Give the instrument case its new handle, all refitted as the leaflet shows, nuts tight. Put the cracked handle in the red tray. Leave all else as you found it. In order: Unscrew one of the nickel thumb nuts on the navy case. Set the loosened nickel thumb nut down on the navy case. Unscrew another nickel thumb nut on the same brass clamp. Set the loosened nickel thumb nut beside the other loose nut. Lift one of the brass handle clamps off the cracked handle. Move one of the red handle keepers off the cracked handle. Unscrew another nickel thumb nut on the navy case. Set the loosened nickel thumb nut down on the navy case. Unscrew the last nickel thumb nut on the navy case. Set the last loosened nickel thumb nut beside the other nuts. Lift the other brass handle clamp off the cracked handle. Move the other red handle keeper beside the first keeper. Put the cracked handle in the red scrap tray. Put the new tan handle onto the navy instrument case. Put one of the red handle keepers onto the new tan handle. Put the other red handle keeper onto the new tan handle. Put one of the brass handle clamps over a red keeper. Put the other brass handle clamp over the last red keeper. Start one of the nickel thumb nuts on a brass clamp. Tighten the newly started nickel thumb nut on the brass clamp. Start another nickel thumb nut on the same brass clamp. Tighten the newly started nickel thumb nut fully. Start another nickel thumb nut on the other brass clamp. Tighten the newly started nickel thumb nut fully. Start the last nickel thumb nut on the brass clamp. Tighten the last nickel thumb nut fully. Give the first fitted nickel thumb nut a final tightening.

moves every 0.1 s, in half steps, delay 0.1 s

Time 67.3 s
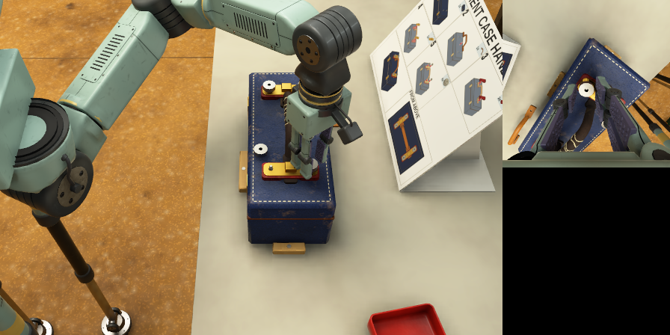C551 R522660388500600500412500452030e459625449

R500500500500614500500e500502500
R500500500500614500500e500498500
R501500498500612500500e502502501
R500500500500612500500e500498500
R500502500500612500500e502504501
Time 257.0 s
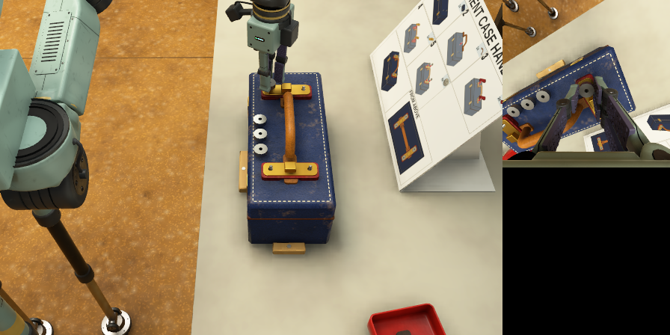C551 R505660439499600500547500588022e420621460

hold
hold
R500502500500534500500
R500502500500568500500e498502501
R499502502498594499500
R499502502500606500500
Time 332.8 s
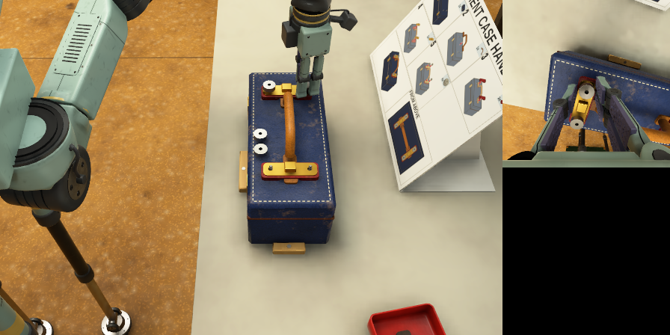C551 R522662439500600500535500406030e437622458

R500500500501430498480
R500500500500486500500
R500498500500544500500
R500498500498582499500
R500498500498600499500
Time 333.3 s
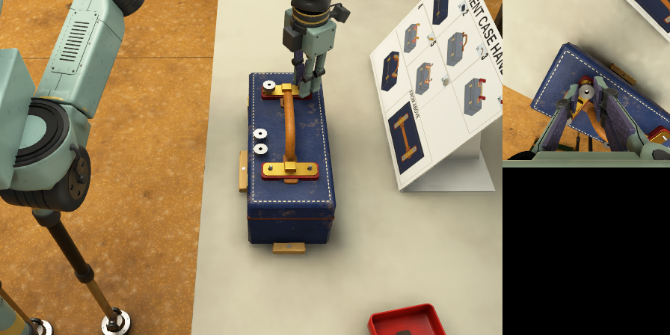C551 R522662439500600500548500413023e436619457

R500498500500594500500
R500498500500572500510
R500498500500514500508
R500498500500456500500
R500500500500418500500
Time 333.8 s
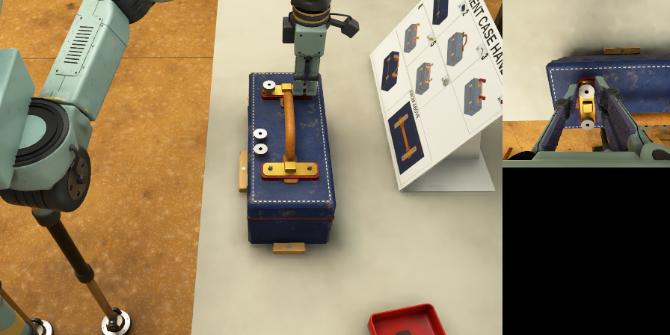C551 R522662439500600500501500400029e437624458

R500500500500400500500
R498500499500406500500
R498500499500428500480
R500502500500486500500
R500500500500542500500
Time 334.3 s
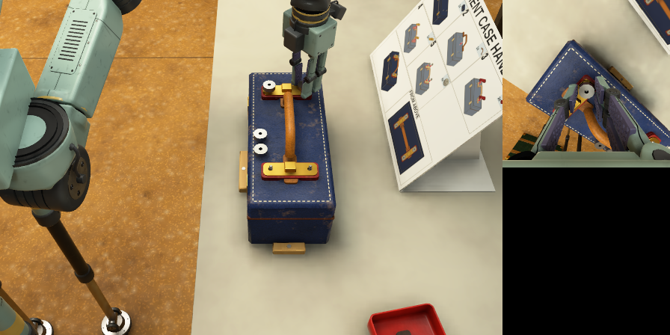C551 R522662439500600500567500426024e435618456

R500500500500584500500
R500500500500600500500
R500500500500596500500
R499500502500572500510
R499500502500516500507e503512503
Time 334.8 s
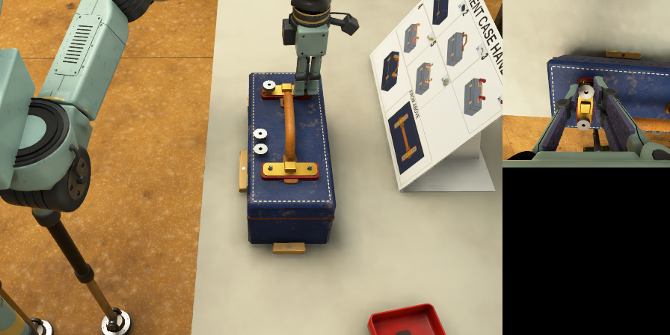C551 R522662439500600500500500400023e437623458

R498500499500458500500
R499500498500418500500
R500500500500400500500
R500500500500408500500
R500500500500430500480
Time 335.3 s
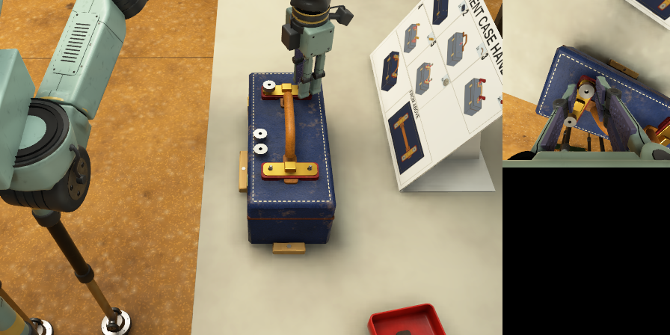C551 R522662439500600500551500414030e436621457

R500500500500486500500
R500500500500544500500
R501500502500584500500
R502500501498600499500
R500500500500592500500
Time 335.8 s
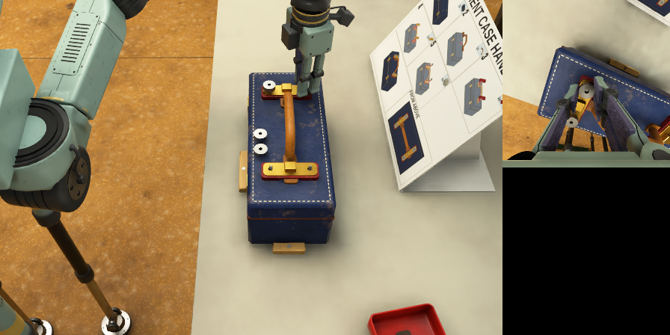C551 R522662439500600500532500405023e436621457

R500500500500572500510
R499500502500516500507
R498500501500460500500
R498500499500420500500
R500500500500400500500
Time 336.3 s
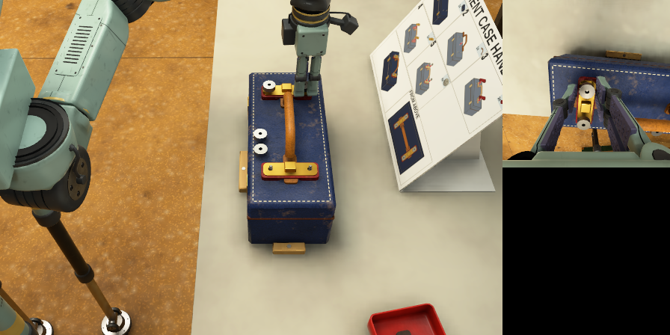C551 R522662439500600500516500401030e437624458

R500500500500408500500
R500500500500428500480
R501500498500482500500
R500500500500536500500
R499500502500574500500
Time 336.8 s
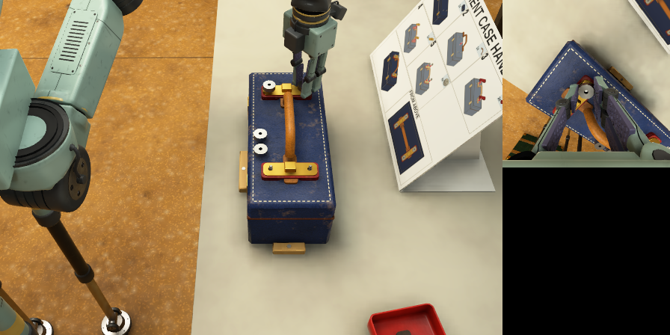C551 R522662439500600500562500422024e435618456

R500500500498590499500
R502500501500586500500
R500500500500570500500
R500500500500542500500
hold
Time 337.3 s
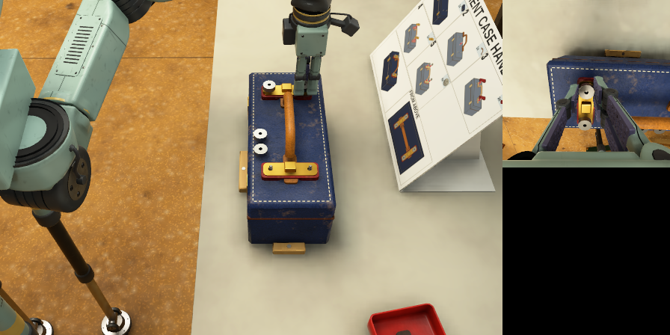C551 R522662439500600500499500400023e437624458

hold
hold
R498500501500502500511
hold
hold
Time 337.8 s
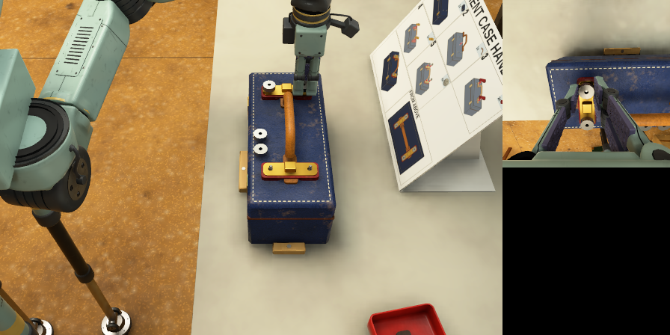C551 R522662439500600500496500400026e437624458

hold
R500496500
R500488500
R499472498500496500500
R496452493500490500500
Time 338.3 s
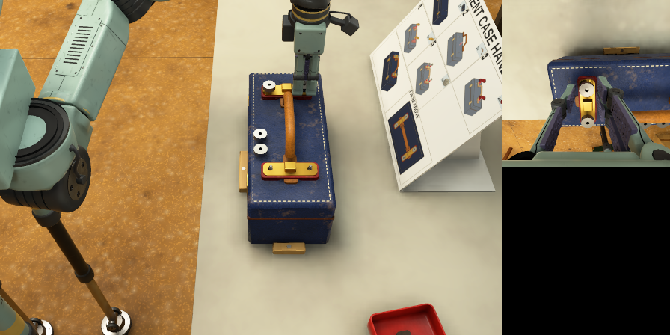C551 R522661439500600500496500400033e437624458

R489444482500478500500
R483450468500462500500
R473464452500444500500
R466480440500430500500e483478495
R463492435500424500500e487494500
